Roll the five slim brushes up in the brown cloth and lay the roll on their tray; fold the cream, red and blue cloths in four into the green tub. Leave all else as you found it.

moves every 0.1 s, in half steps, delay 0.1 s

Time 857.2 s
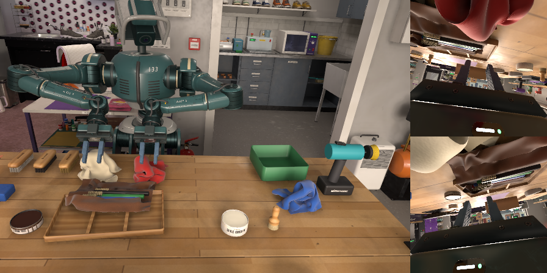C526 R411627452508566425599500510036e334573503 L456627456504565424600500506036e528581509

R499508483516500502500 L494508481515500500500
R497508479515500500500e504498498 L490508476516500502500e485490491
R498510475516500502500e511492495 L488510473516500502500
R497512473518500501500 L486510469518500501500
R497514473518500501500 L486512469518502501500
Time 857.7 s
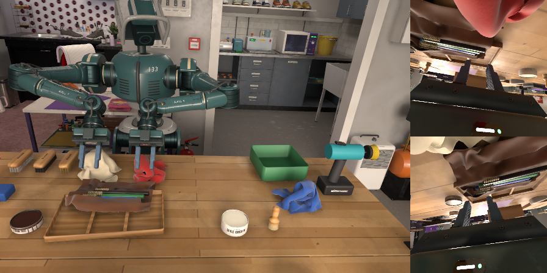C526 R410629446506576436600500510036e336571502 L454630450504576435600500506036e524579507

R496514471516502502500 L486514469518502501500
R497512473516502502500 L487512471516500502500
R498512475516500502500 L490510472515500500500
R497512477513500501500 L491510474513500501500
R497510479511500500500 L490510478512500501500
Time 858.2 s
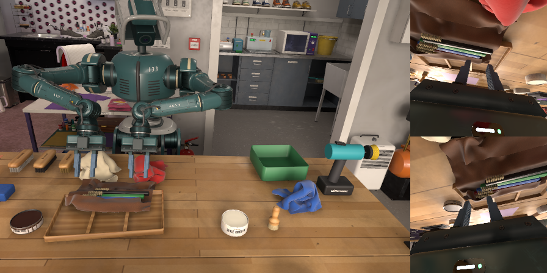C526 R410633439504585448600500509036e340572500 L450633441503586448600500505036e517580503

R498506486509500500500 L493506484509500500500
R499502492 L496502491
hold
R500500500
hold
R500502500502500499492 L500502500500500500503
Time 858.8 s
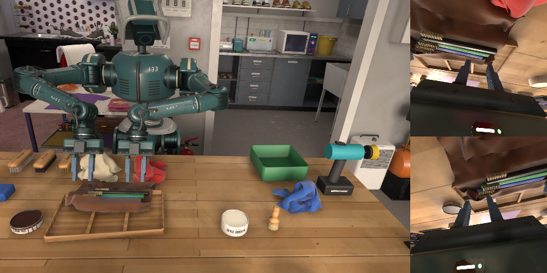C526 R409634436504588453600500509036e342573499 L449634439502588453600500505036e513581502

R497504499504500500500 L499502498504500500500
R494506496509502500491 L497504497511500500505
R489508494513504501500 L492506497518502501500
R486510493518504501493 L489508496522502501500
R486510493519502503500 L489508496524500500500
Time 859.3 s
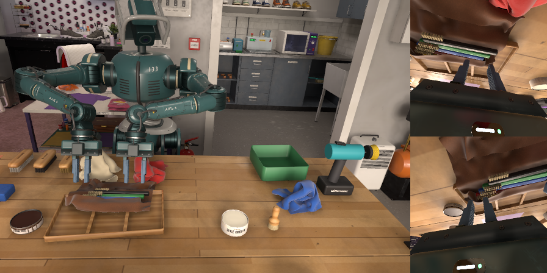C526 R408635435503591458600500507021e343574499 L448635438502592460600500505041e510581501

R486510493521502502494 L491510495524500500504
R486512493518504501500 L491510495522502501500
R488514492516504502494e517502495 L489510496521502502503
R490514493513502501500 L492510497516500502500
R492514497509502500500 L497512497511500500500
